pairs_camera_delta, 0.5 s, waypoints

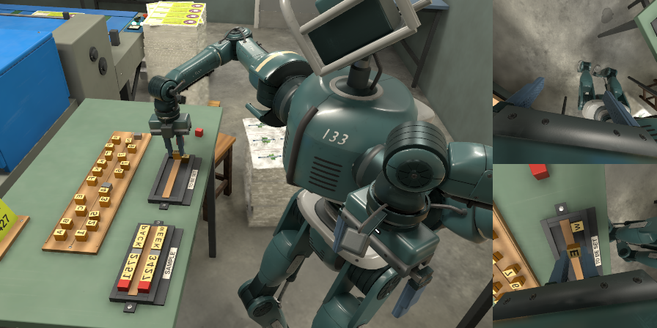R -213 -38 1143, 6 79 61, 100 0 -9, 23. L 173 155 534, -4 79 62, -50 -55 67, 110. Base. Camera 1639, 4 -79 -62

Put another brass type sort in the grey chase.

R: position x=+16 y=+11 z=+20 rotation rx=+0.2 ry=+0.4 rz=-0.6 grip=-8 | L: position x=+0 y=+1 z=+0 | base forward=+0 left=+0 turn_left=+0.0
